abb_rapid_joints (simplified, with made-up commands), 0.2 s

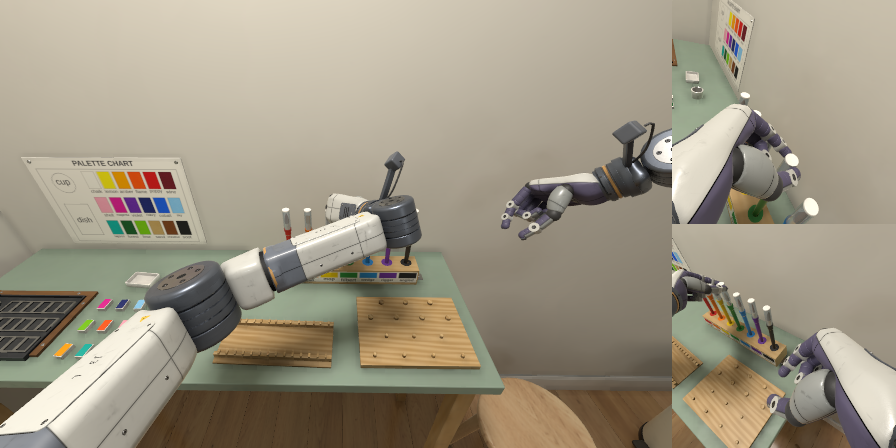R joints 72 60 -46 76 108 -82 11, 585 -333 262, -25 57 -79, 95 31 -8, 13, tips 15 27 125, 15 67 126, 6 43 74, -10 40 66, -21 39 59. L joints 77 -2 -74 71 2 -103 151, 723 -24 227, 84 -16 -52, -21 -98 -5, 6, tips 16 -31 124, 16 -59 126, 7 -44 67, -10 -42 60, -21 -40 54. Torso joints 626. Base. Camera 139 1 558, 84 1 -55, 1 -100 0
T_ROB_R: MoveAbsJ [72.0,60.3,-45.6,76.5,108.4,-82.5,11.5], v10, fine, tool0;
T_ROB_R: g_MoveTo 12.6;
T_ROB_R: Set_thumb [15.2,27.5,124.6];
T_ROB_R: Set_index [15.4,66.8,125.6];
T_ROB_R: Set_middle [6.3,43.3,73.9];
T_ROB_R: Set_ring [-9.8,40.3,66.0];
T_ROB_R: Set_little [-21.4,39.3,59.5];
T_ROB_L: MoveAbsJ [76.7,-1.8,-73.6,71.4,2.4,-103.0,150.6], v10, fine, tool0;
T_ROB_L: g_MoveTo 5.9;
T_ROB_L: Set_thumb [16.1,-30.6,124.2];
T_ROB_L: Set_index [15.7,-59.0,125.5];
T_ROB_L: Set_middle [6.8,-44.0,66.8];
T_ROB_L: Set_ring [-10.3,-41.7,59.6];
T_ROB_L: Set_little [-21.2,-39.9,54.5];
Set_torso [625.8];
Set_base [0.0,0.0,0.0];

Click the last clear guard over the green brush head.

T_ROB_R: g_MoveTo 12.9;
T_ROB_R: Set_thumb [15.3,27.1,124.7];
T_ROB_R: Set_index [15.3,66.8,125.6];
T_ROB_R: Set_middle [6.2,43.6,73.5];
T_ROB_R: Set_ring [-9.8,40.3,66.2];
T_ROB_R: Set_little [-21.2,39.3,59.5];
T_ROB_L: MoveAbsJ [76.0,-1.7,-74.1,71.4,2.2,-102.6,151.3], v50, fine, tool0;
T_ROB_L: g_MoveTo 0.0;
T_ROB_L: Set_thumb [16.5,-35.5,123.1];
T_ROB_L: Set_index [15.9,-54.4,124.3];
T_ROB_L: Set_middle [6.7,-43.9,66.5];
T_ROB_L: Set_ring [-10.1,-41.6,59.8];
T_ROB_L: Set_little [-20.7,-39.9,54.5];
Set_base [0.2,0.0,0.0];
